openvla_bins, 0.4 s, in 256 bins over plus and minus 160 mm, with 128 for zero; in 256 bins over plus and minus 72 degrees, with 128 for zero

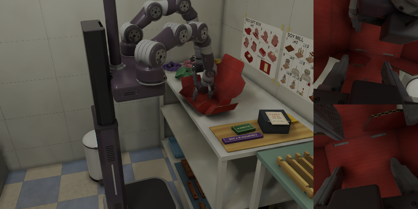R 276 -44 1663, -8 65 76, 96 -17 24, 94. L 275 -136 1695, 7 92 38, -95 18 -25, 65. Base. Camera 768, -3 -88 -47

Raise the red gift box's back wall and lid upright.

129 113 114 125 134 133 165 126 135 132 132 135 115 40 128 128 128
